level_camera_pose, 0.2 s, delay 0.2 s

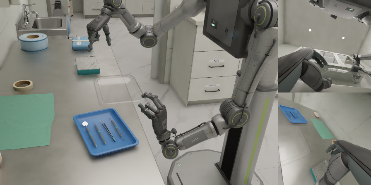R -191 512 1471, 0 100 0, -68 0 -74, 84, tips 18 -13 147, 18 124 148, 7 52 89, -12 48 79, -26 46 71. L 42 655 1150, -76 -36 55, -27 93 24, 48, tips 18 -23 148, 28 -88 149, 7 -89 149, -12 -47 79, -25 -46 71. Camera 666, 2 47 88, 100 -3 0
R452628618500600500432500426084t500500500i500500500m500500500r500500500l500500500 L510664537424464555473593524048t500500500i500500500m500500500r500500500l500500500

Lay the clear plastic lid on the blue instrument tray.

Ri500499500l501500500 L510663537424464555473593524038t500495500i500505500m500505500
